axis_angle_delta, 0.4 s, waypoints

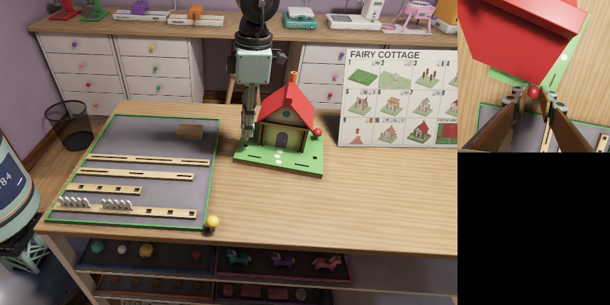R 830 152 97, 0 0 -100, 6 -100 0, 28. Camera 806 -521 578, -3 75 -66, 100 6 2

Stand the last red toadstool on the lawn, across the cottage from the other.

position: -0.1 0.0 -1.9; rotation: 0.03 1.00 0.07 0.1; gripper: 0.0
